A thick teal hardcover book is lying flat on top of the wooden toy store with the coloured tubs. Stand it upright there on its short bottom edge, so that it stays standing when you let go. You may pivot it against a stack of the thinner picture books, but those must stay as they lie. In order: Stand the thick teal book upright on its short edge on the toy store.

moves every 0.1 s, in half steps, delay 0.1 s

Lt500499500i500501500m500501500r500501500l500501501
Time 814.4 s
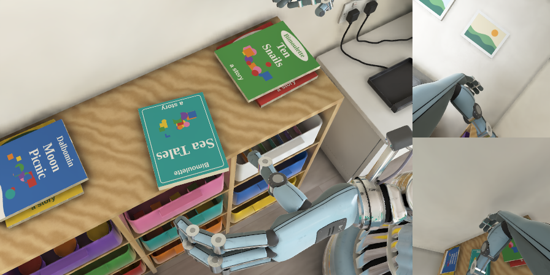C563 R540650402423520439451542576108t516523626i525655627m507655627r489656622l472656603e654640441 L502625296428522566568509572108t516477626i525345627m507345627r489344622l472344603e565649226

L498508509497508498500t500498500i500502500r500503500
L494520523492522497500t500492502i500506502m500503501
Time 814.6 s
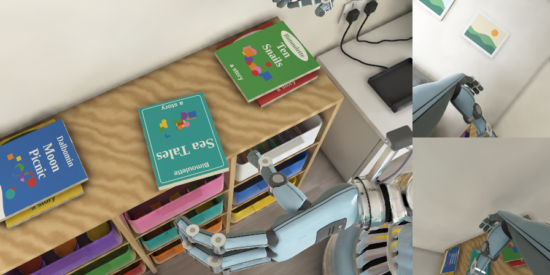C563 R540650402423520439451542576108t516523626i525655627m507655627r489656622l472656603e654640441 L502625296428522566569509572108t516477626i525345627m507345627r489345622l472345603e565649226

L494530536490532497500t500497501i500503501m500502500l500501501
L494536546489534494500t500492502i500506502m500504501
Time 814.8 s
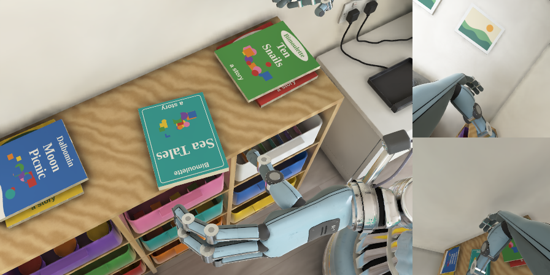C563 R540650402423520439451542576108t516523626i525655627m507655627r489656622l472656603e654640441 L501628300436526572576511564108t516473627i525349628m507347628r489347622l472345604e567649224

L494544553488534493500t500499500i500501500m500502500
L492548559489534494500t500503499i500498499m500500499
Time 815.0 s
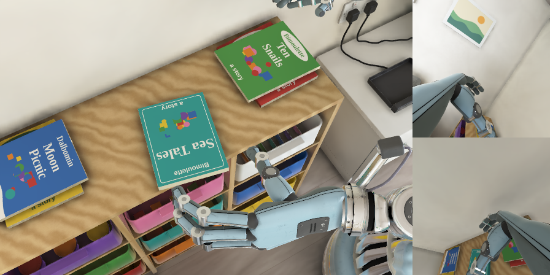C563 R540650402423520439450542576108t516523626i525655627m507655627r489656622l472656603e654640441 L501633305446530578584511554104t516470628i525351629m506348628r489347622l472346604e570650222

L492550562488536496500m500499499
L490552565488536496500
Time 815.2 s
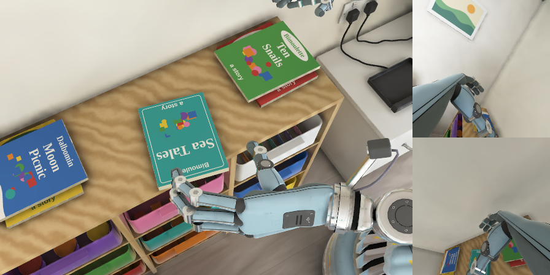C563 R540650402423520439451542576108t516523626i525655627m507655627r489656622l472656603e654640441 L500639312457535583590511542106t516472627i525349628m506349627r489347622l472346605e570651221

L490554568489534494500
L490556571489534494500e471520518
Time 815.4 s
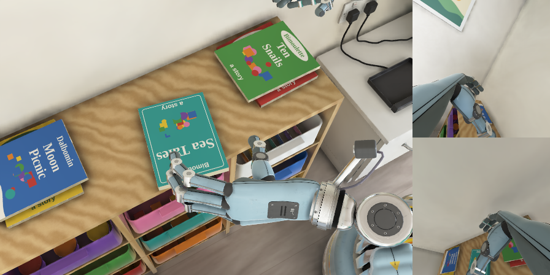C563 R540650402423520439451542576108t516523626i525655627m507655627r489656622l472656603e654640441 L499645320469539587595511529108t516474627i525348628m506348627r489347622l472346605e569653222

L490556571489534494500
L491554569488534496500
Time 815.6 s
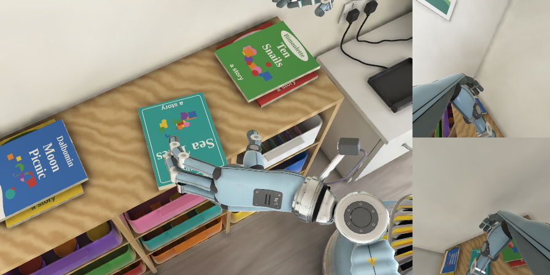C563 R540650402423520439451542576108t516523626i525655627m507655627r489656622l472656603e654640441 L499651328481543588598510516108t516474627i525348628m506348627r489347622l472346605e565655223

L490556568488534496500
L490554568489534494500
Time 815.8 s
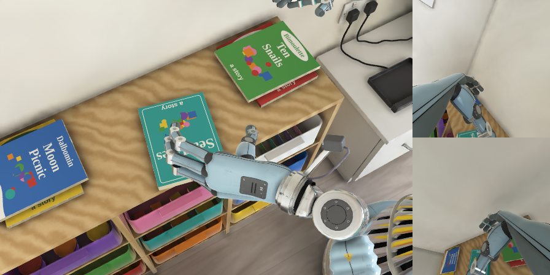C563 R540650402423520439451542576108t516523626i525655627m507655627r489656622l472656603e654640441 L498657335494548588600509503108t516474627i525348628m506348627r489347622l472346605e562658226

L491550567488534493500
L492544562488534496500
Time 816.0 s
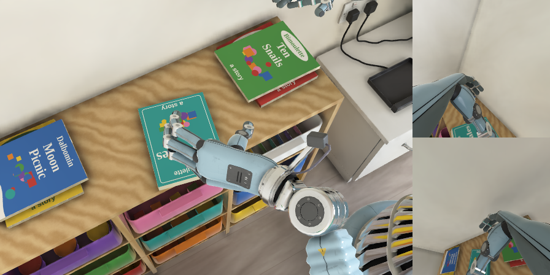C563 R540650402423520439451542576108t516523626i525655627m507655627r489656622l472656603e654640441 L498663343506551586599506489108t516474627i525348628m506348627r489347622l472346605e557661229

L491542557488532496500
L490538548488532496500
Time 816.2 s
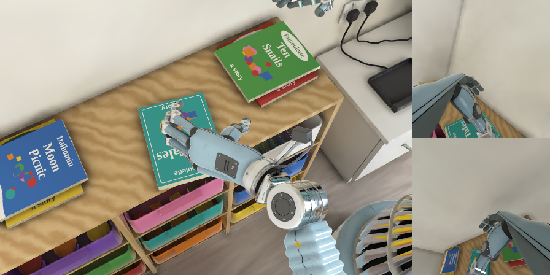C563 R540650402423520439451542576108t516523626i525655627m507655627r489656622l472656603e654640441 L497668349518555582597503476108t516474627i525348628m506348627r489347622l472346605e553663233

L491530541488534496500
L491522534489534494500e474500540
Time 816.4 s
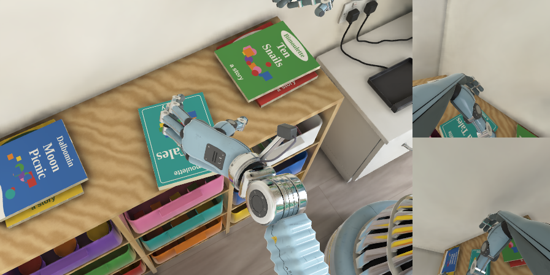C563 R540650402423520439451542576108t516523626i525655627m507655627r489656622l472656603e654640441 L496672354529558576593500464108t516474627i525348628m506348627r489347622l472346605e550665237

L496512522492524497500
L500502510
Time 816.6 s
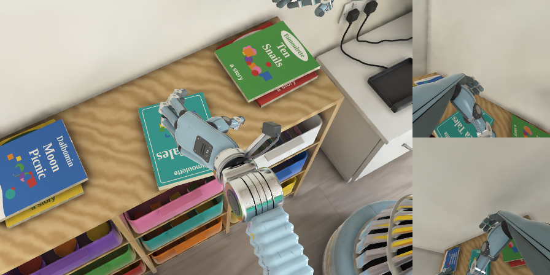C563 R540650402423520439451542576108t516523626i525655627m507655627r489656622l472656603e654640441 L496675357540560569588496453108t516474627i525348628m506348627r489347622l472346605e547665242

L502498501
L501500498500500500500
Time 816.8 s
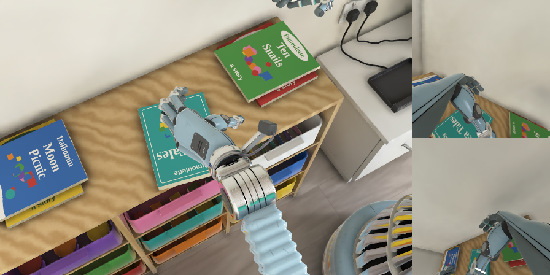C563 R540650402423520439451542576108t516523626i525655627m507655627r489656622l472656603e654640441 L496675358541561568587496451108t516474627i525348628m506348627r489347622l472346605e546665243

hold
hold
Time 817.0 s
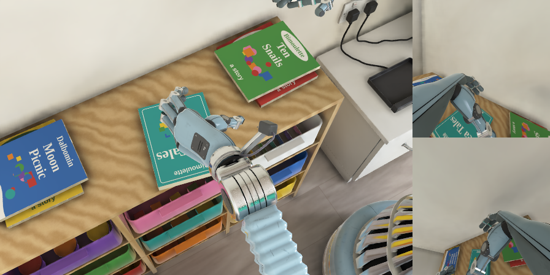C563 R540650402423520439451542576108t516523626i525655627m507655627r489656622l472656603e654640441 L496675358541561568587496451108t516474627i525348628m506348627r489347622l472346605e546665243

L500500503
L498514516498504499500
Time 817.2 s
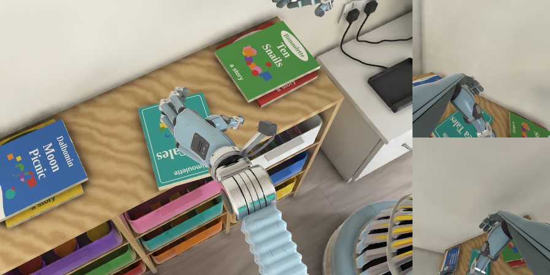C563 R540650402423520439451542576108t516523626i525655627m507655627r489656622l472656603e654640441 L496675358541561568587496451108t516474627i525348628m506348627r489347622l472346605e546665243

L494532533498508499500
L493546545497508500500
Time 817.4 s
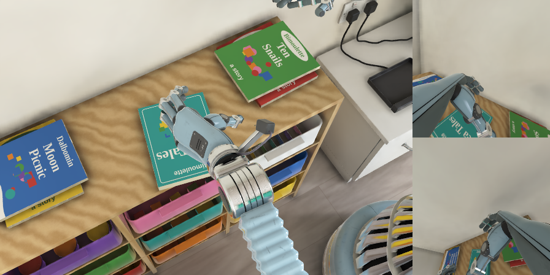C563 R540650402423520439451542576108t516523626i525655627m507655627r489656622l472656603e654640441 L496677360543561567586495449108t516474627i525348628m506348627r489347622l472346605e545666245

L492552549497508500500
L491556554497508498500
